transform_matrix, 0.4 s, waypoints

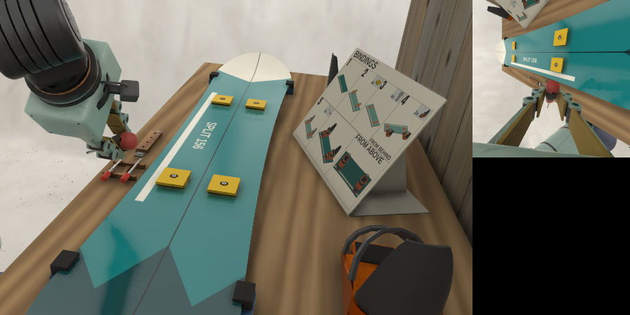R -85 -537 139, 71 5 -70, -71 3 -71, 32. Base. Camera -765 -834 483, 88 10 -46, 14 -99 7
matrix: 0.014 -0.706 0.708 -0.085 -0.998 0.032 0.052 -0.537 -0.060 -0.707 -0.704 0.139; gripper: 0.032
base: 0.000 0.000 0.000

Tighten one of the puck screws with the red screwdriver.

matrix: 0.405 -0.591 0.698 -0.061 -0.880 -0.459 0.122 -0.559 0.248 -0.664 -0.706 0.157; gripper: 0.023
